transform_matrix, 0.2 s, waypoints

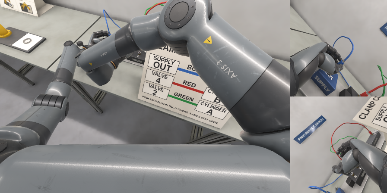R 615 104 209, 99 16 -4, 16 -98 5, 43, tips 17 17 123, 26 76 124, 6 76 125, -13 40 67. L 775 221 98, 36 -93 -3, -93 -35 -8, 9, tips 17 -34 122, 25 -60 124, 6 -59 123, -14 -43 57. Base. Head 0 62. Camera 115 0 559, 47 0 -88, 0 -100 0
right matrix: 0.029 0.164 0.986 0.615 0.060 -0.985 0.162 0.104 0.998 0.054 -0.038 0.209; gripper: 0.043; thumb: 0.017 0.017 0.123; index: 0.026 0.076 0.124; middle: 0.006 0.076 0.125; ring: -0.013 0.040 0.067
left matrix: -0.061 -0.932 0.358 0.775 -0.053 -0.355 -0.933 0.221 0.997 -0.076 -0.028 0.098; gripper: 0.009; thumb: 0.017 -0.034 0.122; index: 0.025 -0.060 0.124; middle: 0.006 -0.059 0.123; ring: -0.014 -0.043 0.057
base: 0.000 0.000 0.000
head: 0.000 1.081

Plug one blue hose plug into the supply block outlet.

right middle: 0.006 0.077 0.125
left matrix: -0.044 -0.933 0.357 0.775 -0.097 -0.352 -0.931 0.221 0.994 -0.075 -0.075 0.094; gripper: 0.000; thumb: 0.021 -0.057 0.113; index: 0.024 -0.046 0.119; middle: 0.006 -0.049 0.118; ring: -0.013 -0.042 0.058
